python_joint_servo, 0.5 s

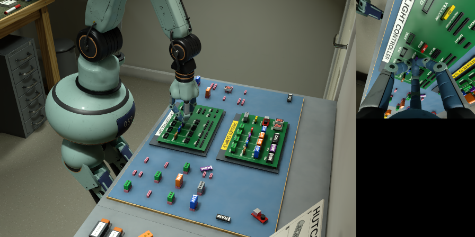R joints 13 9 135 3 29 -17, 307 -73 924, 0 0 -100, 100 2 0, 3, tips 0 -8 147, 9 5 147, -8 5 146. Torso joints 269. Base. Camera 677 -1129 1684, -29 78 -56, 94 35 1
arm.servo_j([0.220, 0.157, 2.348, 0.056, 0.502, -0.289])
arm.gripper.move(0.003)
arm.move_thumb(0.000, -0.008, 0.147)
arm.move_index(0.009, 0.005, 0.147)
arm.move_middle(-0.008, 0.005, 0.146)
torso.move(0.269)
base.move(0.000, 0.000, 0.000)

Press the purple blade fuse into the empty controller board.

arm.servo_j([0.217, 0.194, 2.352, 0.059, 0.462, -0.289])
arm.gripper.move(0.000)
arm.move_thumb(0.000, 0.003, 0.142)
arm.move_index(-0.005, -0.003, 0.139)
arm.move_middle(0.002, -0.001, 0.140)
